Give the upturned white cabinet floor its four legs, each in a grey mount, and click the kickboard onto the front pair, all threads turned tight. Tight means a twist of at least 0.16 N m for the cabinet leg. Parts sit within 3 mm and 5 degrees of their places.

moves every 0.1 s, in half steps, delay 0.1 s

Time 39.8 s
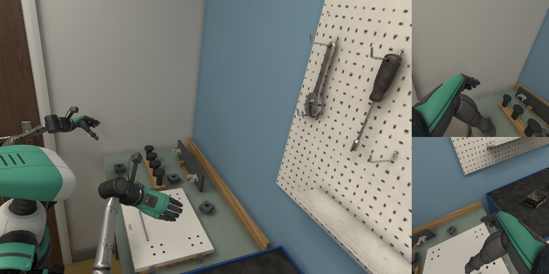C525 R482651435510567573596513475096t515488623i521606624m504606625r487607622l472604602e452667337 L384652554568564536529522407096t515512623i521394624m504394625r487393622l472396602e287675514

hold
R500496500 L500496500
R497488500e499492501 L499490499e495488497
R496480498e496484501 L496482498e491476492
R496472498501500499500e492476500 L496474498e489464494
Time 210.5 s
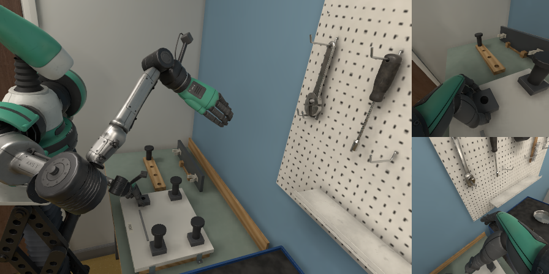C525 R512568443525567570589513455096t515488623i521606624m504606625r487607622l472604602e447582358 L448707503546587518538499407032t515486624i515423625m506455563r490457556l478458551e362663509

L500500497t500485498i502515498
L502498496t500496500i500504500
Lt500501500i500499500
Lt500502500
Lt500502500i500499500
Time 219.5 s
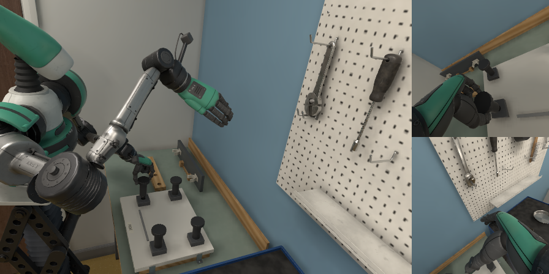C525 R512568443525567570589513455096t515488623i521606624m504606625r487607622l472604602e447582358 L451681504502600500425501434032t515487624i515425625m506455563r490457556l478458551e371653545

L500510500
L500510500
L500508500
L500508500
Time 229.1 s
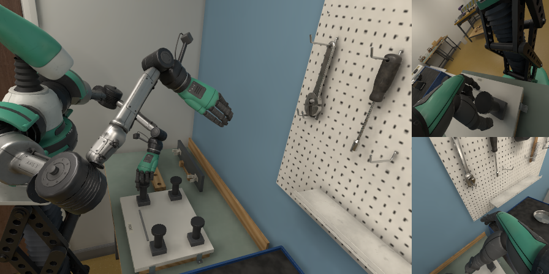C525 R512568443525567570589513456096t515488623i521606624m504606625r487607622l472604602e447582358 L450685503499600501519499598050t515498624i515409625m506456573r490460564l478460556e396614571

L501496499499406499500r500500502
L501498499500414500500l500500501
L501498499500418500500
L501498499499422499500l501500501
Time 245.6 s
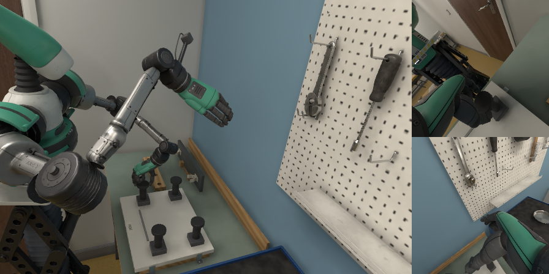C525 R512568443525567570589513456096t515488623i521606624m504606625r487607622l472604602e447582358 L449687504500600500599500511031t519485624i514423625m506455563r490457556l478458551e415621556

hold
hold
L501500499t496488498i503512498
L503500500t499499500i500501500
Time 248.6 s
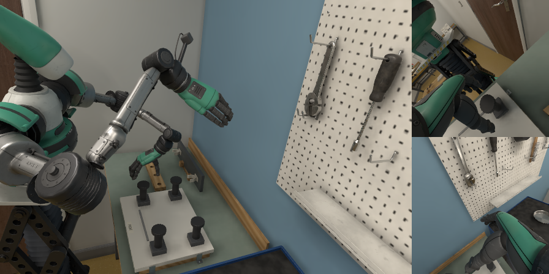C525 R512568443525567570589513456096t515488623i521606624m504606625r487607622l472604602e447582358 L452676508500600500596500529083t515504624i521407625m504405625r488404622l472409608e413615560

L536506567500424500500t500488500i500512500m500512500r500511500
L536506567499422499500t500489500i500505500m500510500r500510500l500505500
L538506566499424499500t500496500i500504500m500505500r500505500e459486529
L538506566500424500500t500497500m500503500r500504500e463484525
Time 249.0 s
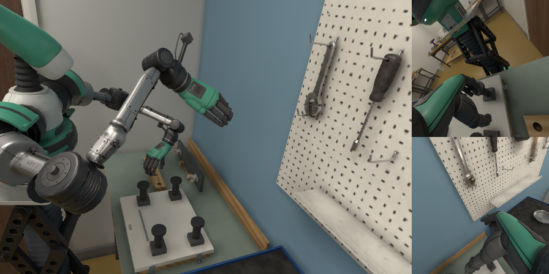C525 R512568443525567570589513456096t515488623i521606624m504606625r487607622l472604602e447582358 L460677522500600500565500576053t515488624i521421625m504420625r488418622l472418609e404614567

L539504567500424500500t500500499i500501500m500501500e463488522
L536506567500424500500t500493500i500504500m500502500e462490521
L536506567500424500500t499500500i500501500m499500500e465490518
L538504566500424500500t500493500i500504500m500502500e468490515
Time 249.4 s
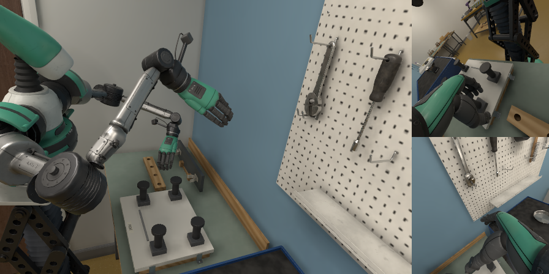C525 R512568443525567570589513455096t515488623i521606624m504606625r487607622l472604602e447582358 L468679536499600500513500599047t515485624i521423625m504423625r488422622l472420609e397611572

L538506566500424500500t500501500i500499500m500499500e470490514
L536508564500424500500e471488513
L536506564500424500500m500499500
L538504566501424499500
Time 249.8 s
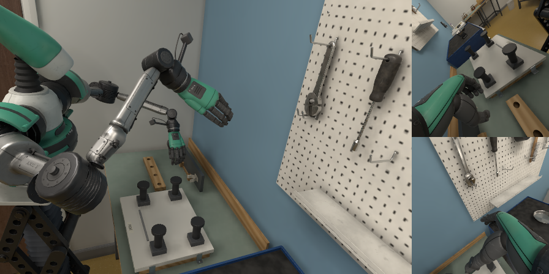C525 R512568443525567570589513455096t515488623i521606624m504606625r487607622l472604602e447582358 L477680551499600500457500590044t515482624i521424625m504423625r488422622l472420609e390609575

L538506566501424499500
L536508564500426500500
L535508563500424500500
L536508564500424500500
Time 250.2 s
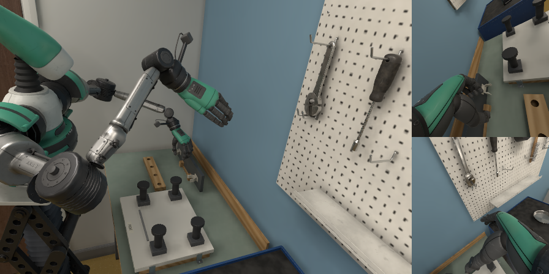C525 R512568443525567570589513456096t515488623i521606624m504606625r487607622l472604602e447582358 L485682566499600499415500552046t515484624i521423625m504422625r488422622l472420609e387608576

L536506564500424500500
L538506563503424500500
L538508560503426500500
L536510554501434501500
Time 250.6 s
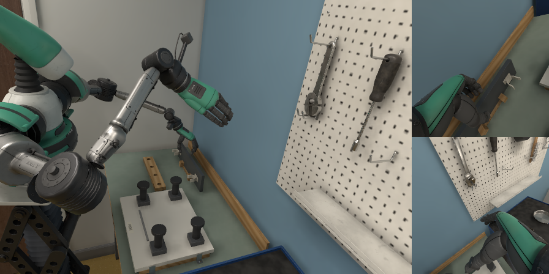C525 R512568443525567570589513455096t515488623i521606624m504606625r487607622l472604602e447582358 L493683580500600499400500496046t515484624i521423625m504422625r488422622l472420609e389607575

L524520538501456501500
L512528519503480500500
L504522504503494500500
hold
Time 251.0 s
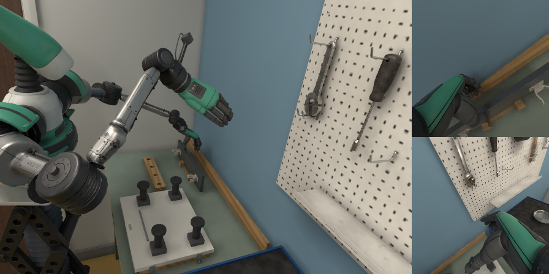C525 R512568443525567570589513455096t515488623i521606624m504606625r487607622l472604602e447582358 L498687589500600499407499463046t515484624i521423625m504422625r488422622l472420609e396611572

hold
hold
hold
hold
hold
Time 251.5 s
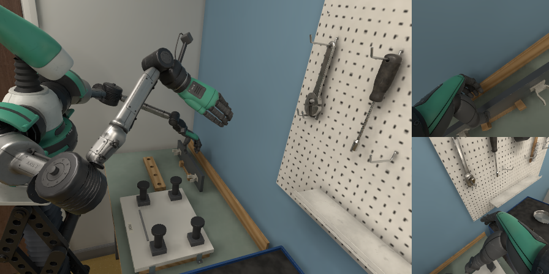C525 R512568443525567570589513455096t515488623i521606624m504606625r487607622l472604602e447582358 L498688589500600500407500463046t515484624i521423625m504422625r488422622l472420609e396611572

hold
L503526497
L505552493t500497500i500503500m500503500r500503500l500503500e519516485
L503564494t500495500i500505500m500505500r500505500l500505500
L501562499t500495500i500505500m500505500r500505500l500505500
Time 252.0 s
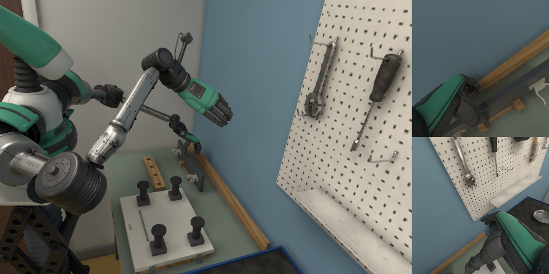C525 R512568443525567570589513455096t515488623i521606624m504606625r487607622l472604602e447582358 L498694588500600500407500463044t515483624i521424625m504423625r488423622l472421609e398613570

L499558499t500496500i500505500m500505500r500505500l500505500
L500544500t500496500i500505500m500505500r500506500l500505500
L499524501t500496500i500505500m500505500r500505500l500505500
Lt500496500i500505500m500505500r500506500l500505500
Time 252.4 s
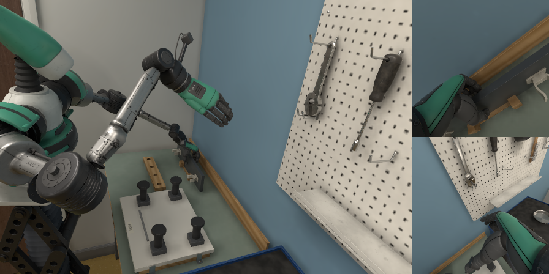C525 R512568443525567570589513455096t515488623i521606624m504606625r487607622l472604602e447582358 L499706588499600500407499463032t515477624i521431625m504430625r488430622l472428609e402619566

L499500499t500496500i500505500m500505500r500506500l500505500
Lt500496500i500505500m500505500r500506500l500505500
Lt500501500i500506500m500505500r500506500l501505500
Li500506500m500505500r500506500l501506500
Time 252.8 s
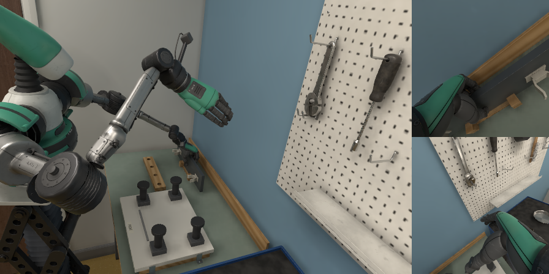C525 R512568443525567570589513455096t515488623i521606624m504606625r487607622l472604602e447582358 L498707588500600500407500463022t515474625i521437626m504436625r488438622l472434609e402619566

Li500506500m500505500r500506500l500505500
Li500506500m500505500r500506500l500505500
Li500506500m500505500r500506500l500505500
Li500505500m500505500l500505500
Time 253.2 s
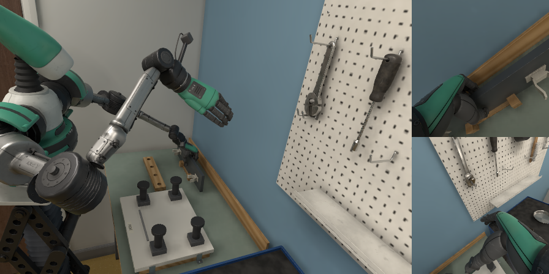C525 R512568443525567570589513455096t515488623i521606624m504606625r487607622l472604602e447582358 L499707588500600500407500463017t515475624i521444626m504443625r488445622l472441609e402619566

Li500501499m500505500r500500499l500505500
L500500500t501482496i499509496m500503498r500503499l500506500
Lt503467489i499517492m501506496r501505498
L499496499t505457481i498522488m501509494r501506497
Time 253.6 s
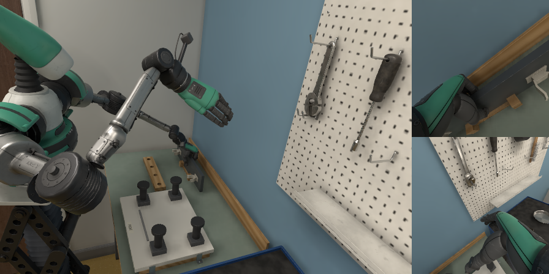C525 R512568443525567570589513455096t515488623i521606624m504606625r487607622l472604602e447582358 L499707588500600500407500463012t515475624i521448626m504447626r487447622l472448610e403619566

L497474500t505457480r501506497l501503499
L500450500t505456479i497525487m500510495
L500434500t505457480l502503499
L494432497m501511495
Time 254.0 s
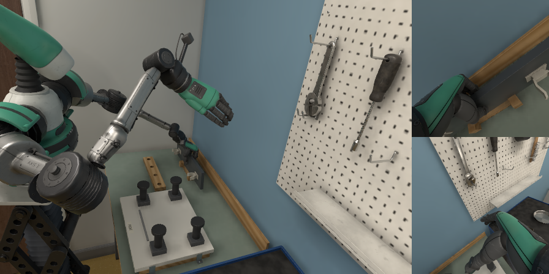C525 R512568443525567569589513455096t515488623i521606624m504606625r487607622l472604602e447582358 L499703588499600500407499463010t515473624i522448626m504448624r487448622l472449610e401617568

L482430492500506500500
L468428486500516500500t503458480i497528486r501504498l500501500
L447426480500524500500i497530485
L429424472500532500500
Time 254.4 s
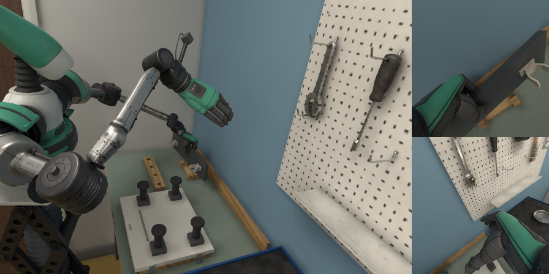C525 R512568443525567570589513456096t515488623i521606624m504606625r487607622l472604602e447582358 L495688586500600500405500468009t518471624i521446627m503448625r488451621l474452609e393610574

L423426462500536500500
L425430452499538499500
L432442440499544501500t501458480i497529485r500503499
L443454428499552501500
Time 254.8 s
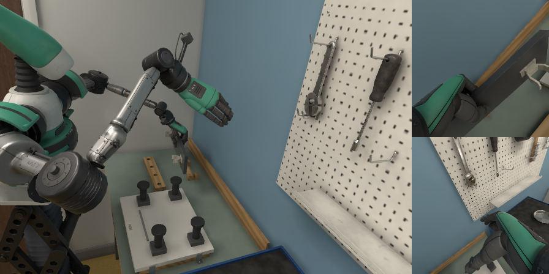C525 R512568443525567570589513456096t515488623i521606624m504606625r487607622l472604602e447582358 L480674579501600501400501492009t518472624i521447627m503449625r488451621l473452609e375599579

L453470418499558501500
L462482413499562501500
L466492409499564501500
L471494408497564500500
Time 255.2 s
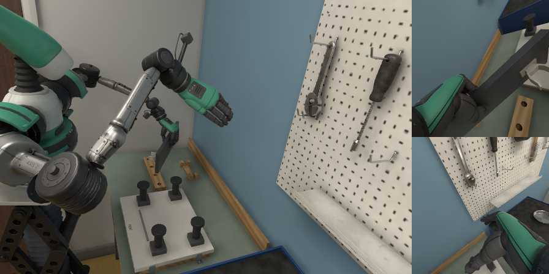C525 R512568443525567570589513456096t515488623i521606624m504606625r487607622l472604602e447582358 L469667562500600500406500533009t517472624i521447627m503448625r487450621l473452609e367593580

L472496407497566500500t500458480r501504498l501501499
L474496405499566501500
L475496407500564500500
L475496407499564499500e538516498
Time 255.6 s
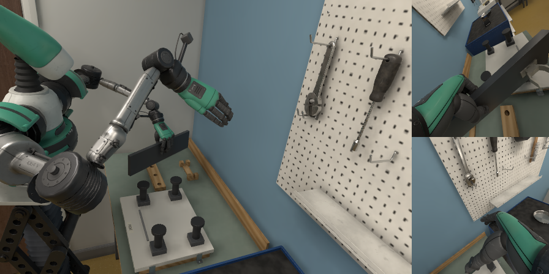C525 R512568443525567570589513455096t515488623i521606624m504606625r487607622l472604602e447582358 L462667543499600500432499573009t517472624i521447626m503448625r488450621l473452609e370596580

L473496408499564501500
L472496407499564501500
L471498408499562501500
L472496409500562500500
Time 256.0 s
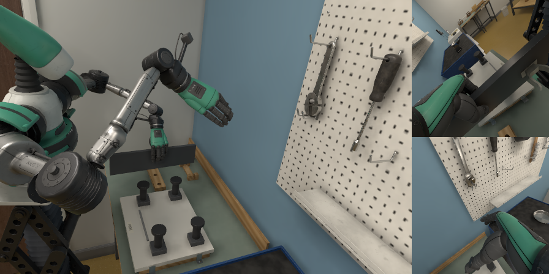C525 R512568443525567570589513455096t515488623i521606624m504606625r487607622l472604602e447582358 L457667523499600500474500597009t517472624i521447626m503448625r488450621l473452609e380600579

L473494408500562500500
L473496408500564500500t499458480
L472496409500564500500
L471496408501562501500e581524456
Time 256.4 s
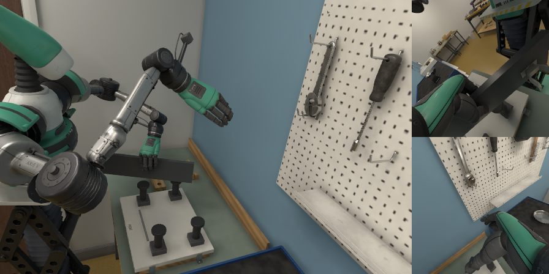C525 R512568443525567569589513455096t515488623i521606624m504606625r487607622l472604602e447582358 L451667503498600500521500598009t517472624i521447626m503448625r488450621l473452608e394607574

L471496408501562501500e585520448
L472496409500562500500e584520438
L472496409500562500500
L472498409500562500500
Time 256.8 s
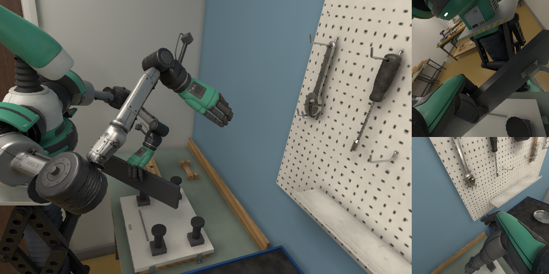C525 R512568443525567569589513455096t515488623i521606624m504606625r487607622l472604602e447582358 L445667483498600502564500577009t516472624i521447626m503448625r488450621l473452609e412613562

L474512415500558500500
L477530427500550500500
L484554450500532500500
L491574475499518499500t498458480m501510495r501503499e510526461
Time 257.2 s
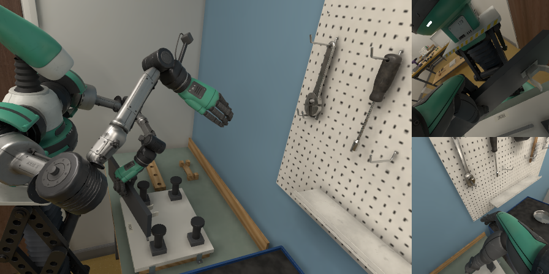C525 R512568443525567570589513455096t515488623i521606624m504606625r487607622l472604602e447582358 L440670465499600503590500543009t516472624i521447626m503448625r488450621l473452609e427618544

L496582493499510499500e500526476
L501576501499508499500e497524481
L510560505499506499500
L517540506
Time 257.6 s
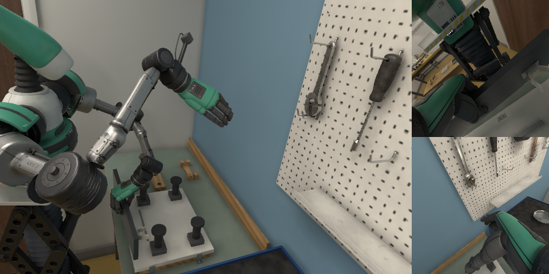C525 R512568443525567570589513455096t515488623i521606624m504606625r487607622l472604602e447582358 L439688462499600503595500533009t516472624i521447626m502448625r488450622l473452609e428624537

L519528507
L519522507
L513512505
L504502504500500500500
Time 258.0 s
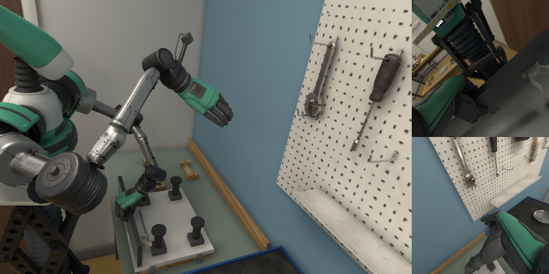C525 R512568443525567570589513455096t515488623i521606624m504606625r487607622l472604602e447582358 L443696463499600503595500531009t515472624i521447626m502448625r488450622l473452609e428626534

hold
hold
L499496499
hold
L500496500499502499500
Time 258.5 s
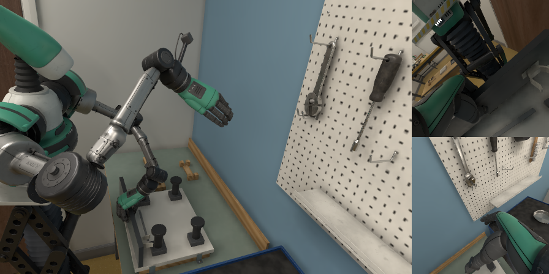C525 R512568443525567570589513455096t515488623i521606624m504606625r487607622l472604602e447582358 L443696464499600503595500531009t515472624i521447626m502448625r488450622l473452609e428626534

L508502506496506498500
L518508514494508497500
L523506517496506498500t498458480m503511494r500504498l502501499
L528502516
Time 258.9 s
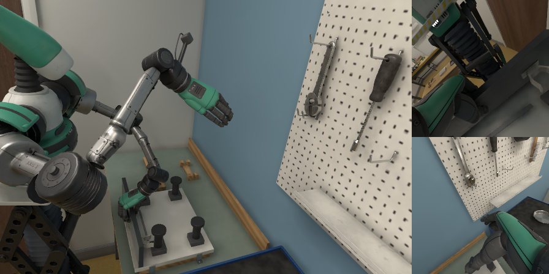C525 R512568443525567570589513455096t515488623i521606624m504606625r487607622l472604602e447582358 L445698465500600500596500528009t516472624i521447626m502448625r488450622l473452609e427626534

L531500513
L529498511i497529484m501509495l501501500
L522496507
L515496505
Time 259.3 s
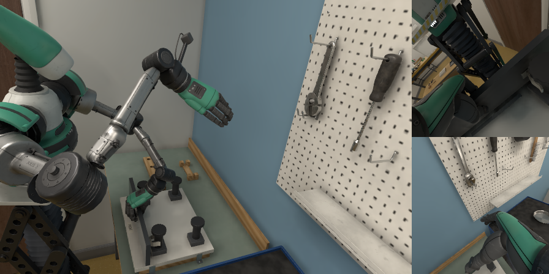C525 R512568443525567570589513455096t515488623i521606624m504606625r487607622l472604602e447582358 L451699468500600499596500527009t516472624i521447626m505448625r487450622l474451609e428626533

L513496505i497530484m499508496
L517498506
L521498508500500497500m499510495r501505498
L522498510t497461481i497533483m501512494l502502499
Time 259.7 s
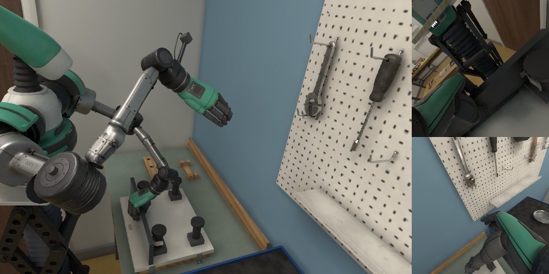C525 R511568443525567570589513455096t515488623i521606624m504606625r487607622l472604602e447582358 L453698469499600499596501527009t516470624i521445627m504446626r487448622l473450609e429626532

hold
Lt505460480i497530486m501514493r501507497l500502499
L519496507
hold
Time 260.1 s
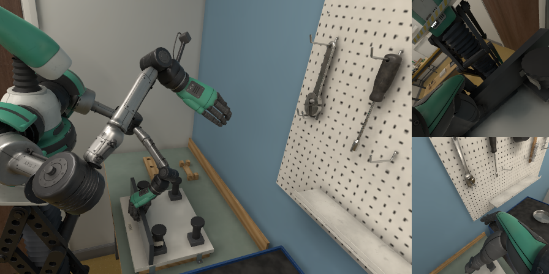C525 R511568442525567570589513455096t515488623i521606624m504606625r487607622l472604602e447582358 L454699469499600499597501526009t516469624i521444627m506445627r487448623l474449609e429626531

hold
L513496505
L506496503
L500496500
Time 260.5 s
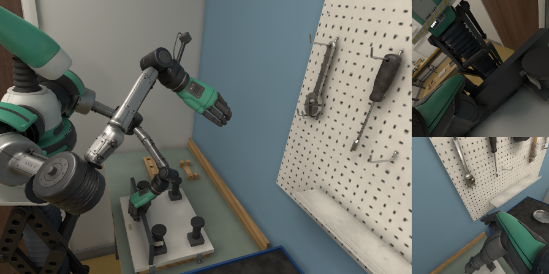C525 R511568443525567570589513455096t515488623i521606624m504606625r487607622l472604602e447582358 L454699469500600499597500526009t518469624i522444627m505445627r487448623l473449609e429626531

L493496498e501494507
hold
Lt503459479i497527487m500511493
hold
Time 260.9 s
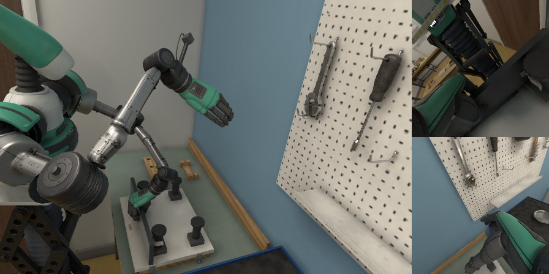C525 R512568443525567570589513456096t515488623i521606624m504606625r487607622l472604602e447582358 L453699468500600499596500526009t518471625i522446627m505447626r487449622l473451609e429625532

hold
L500498500t502466486i498520491m499508496r501504498
L503498500t500488497i500507498m499503499r500501500l499500500
L506498500t500501500i499500500m500499500r500499500l500499500
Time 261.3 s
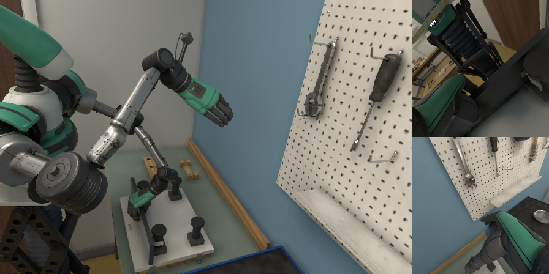C525 R512568443525567570589513455096t515488623i521606624m504606625r487607622l472604602e447582358 L453699468500600499596500526010t518471625i522445627m505447626r487449622l473451609e429625532

Lt500501500i499499500m501499500r500499500l500498500
Lt500502500i499499500m501499500r500498499l500498500
L504500502t500502500i500498500m500498500r500498499l500497500
Lt499504499i500492500m500494499r500493500l500494500
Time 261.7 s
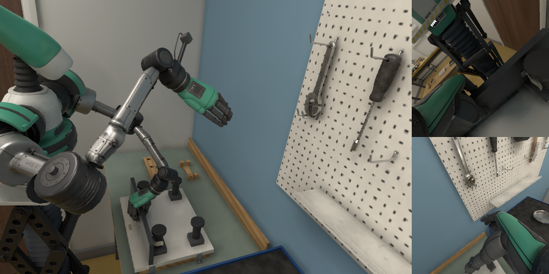C525 R512568443525567570589513455096t515488623i521606624m504606625r487607622l472604602e447582358 L453699468500600499596500527014t518473625i521443627m506444626r487447622l473448609e429625532

Lt498506500i500485498m499487499r501489500l500488500
Lt498509500i499483495m499486499r501486500l499484501
Lt498510500i500483497m499485500r500484500l497481501
Lt499505500i500490499m499491500r500487500l499486500
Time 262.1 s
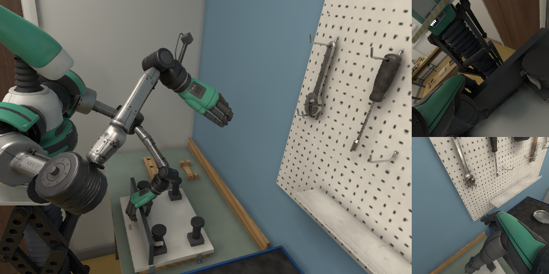C525 R512568443525567570589513455096t515488623i521606624m504606625r487607622l472604602e447582358 L454699469501600499596500527036t516481625i521429624m505430625r488433622l473433610e429625532

Lt499500500i500497501l500491499
Ll501496499
L499500501
Li500501500
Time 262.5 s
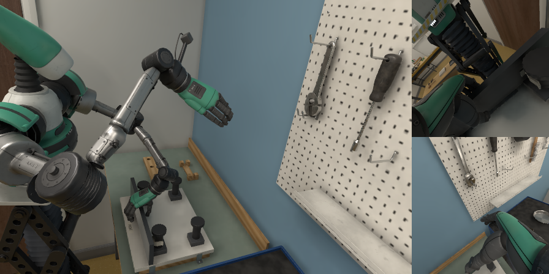C525 R512568443525567570589513455096t515488623i521606624m504606625r487607622l472604602e447582358 L454699469501600499596500527045t515483625i521423625m504424625r488423622l472421609e429625532

hold
hold
L499466501
L499432501
L500416500
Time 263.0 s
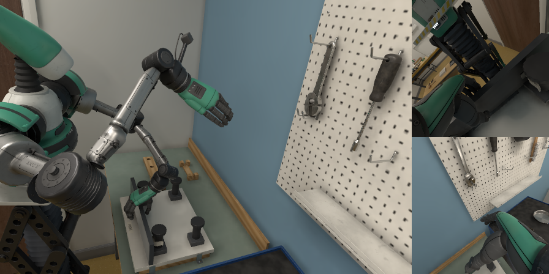C525 R512568443525567570589513456096t515488623i521606624m504606625r487607622l472604602e447582358 L454694469501600499596499527044t515483625i521423625m504424625r488423622l472421609e429624533

L500414500e507464520
L497414503500498503500
L497420506501494504500
L497436508505482509500
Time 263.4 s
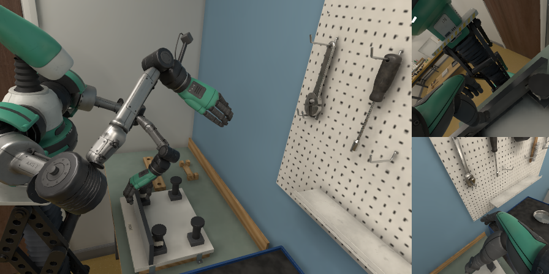C525 R512568443525567570589513456096t515488623i521606624m504606625r487607622l472604602e447582358 L453675469500600499596500528044t515483625i521423625m504424625r488423622l472421609e430617538

L497450508509472510500
L498456510511466512500
L497458511511466515500
L497458511511466515500
